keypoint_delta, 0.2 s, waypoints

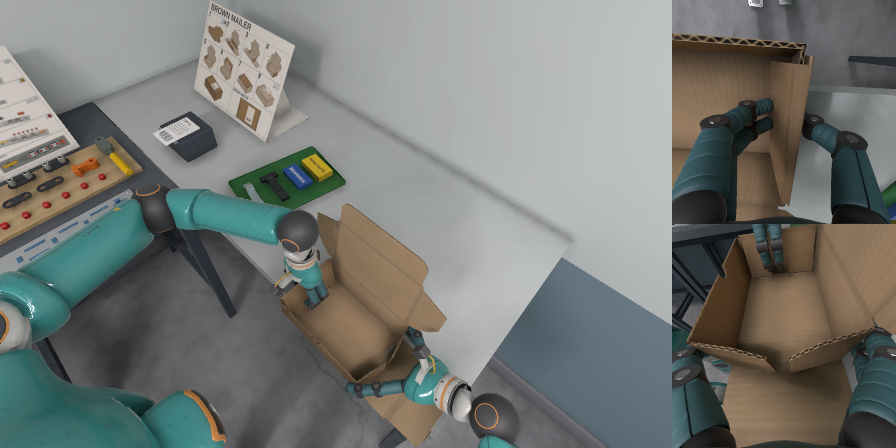R 102 719 224, -63 52 58, 71 7 70, 126, tips 0 -91 135, 12 84 141, -12 81 143. L -54 729 359, 0 100 0, -71 1 70, 19, tips 0 18 144, 12 -18 146, -12 -19 146. Base. Camera 759, 2 80 61, 100 -2 0

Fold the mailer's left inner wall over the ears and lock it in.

R500500500500500500500500500t500500501i500498501m500500500 L495497505514500486488500512t500486495i500512496m500511497 B500500500
